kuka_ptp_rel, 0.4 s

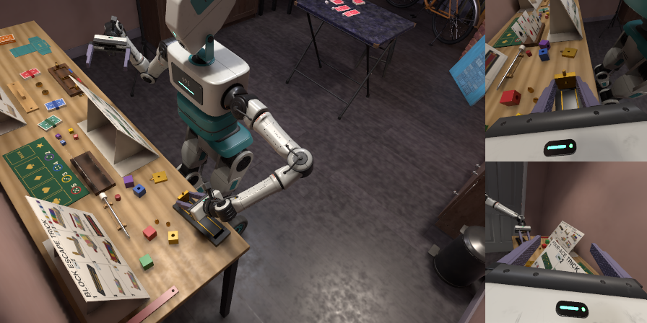R joints 0 37 56 134 -60 83 -29, 339 -266 370, 57 82 -7, 82 -56 13, 128. L joints 20 86 -43 104 -39 59 -94, 368 274 68, 8 -81 -59, -99 -10 0, 49. Torso joints 372. Base. Camera 776 916 1192, -48 -44 -76, -74 67 8

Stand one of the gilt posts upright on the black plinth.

L: PTP_REL {A1 -0.75, A2 -1.44, A3 -0.46, A4 -1.44, A5 0.03, A6 0.28, A7 -1.87}
L: GRIP(39.5)
